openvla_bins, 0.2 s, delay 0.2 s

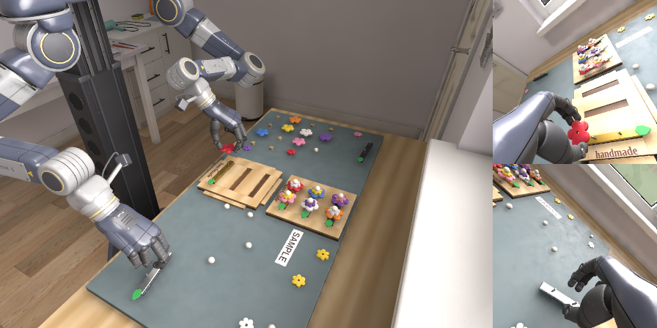R -201 193 660, 3 80 60, 92 21 -33, 27, tips 15 26 125, 24 68 126, 6 68 125, -10 40 66, -21 39 60. L -53 -52 929, 3 80 59, -98 -9 18, 34, tips 15 -23 124, 24 -72 125, 7 -72 125, -10 -42 56, -22 -42 51. Base. Camera 614, -3 -80 -60

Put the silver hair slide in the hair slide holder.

130 138 134 128 128 128 72 128 128 128 128 128 128 128 128 128 128 128 128 128 128 128 127 140 135 128 128 128 52 128 128 128 128 128 128 128 128 128 128 128 128 128 128 128 128 128 128
